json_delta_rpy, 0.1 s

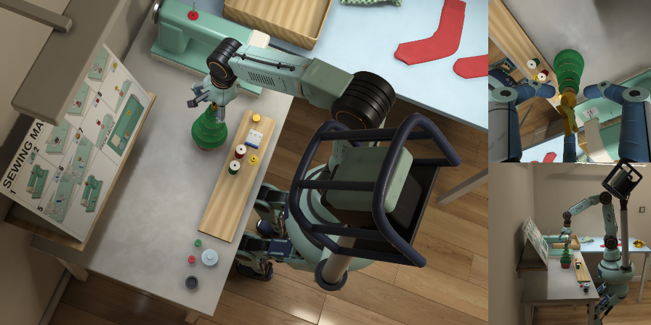R 349 -78 243, 1 0 -100, 48 -88 0, 46, tips 0 -31 133, 26 16 133, -27 16 132. Base. Camera 233 579 1637, -1 -36 -93, -93 -35 14

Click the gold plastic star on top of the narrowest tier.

{"arm": {"position": {"x": 0.1, "y": 0.0, "z": 10.2}, "middle": {"middle_x": 0.6, "middle_y": -0.4, "middle_z": 0.9}}}
